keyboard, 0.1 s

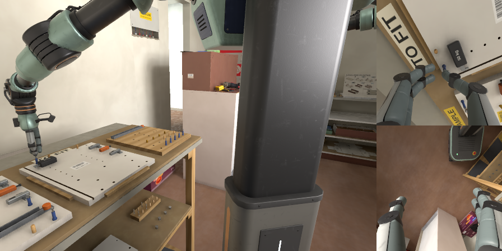R 499 114 944, 0 100 0, -99 0 -17, 126, tips 0 -75 146, 12 74 147, -12 74 147. L -580 314 713, 0 100 -1, 53 -1 -85, 12, tips 0 13 143, 12 -16 147, -12 -15 147. Base. Camera 393, 0 29 96, 100 0 0

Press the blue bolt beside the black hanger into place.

R> a1 L> d3 r8 w2 z21 thumb 0 2 0
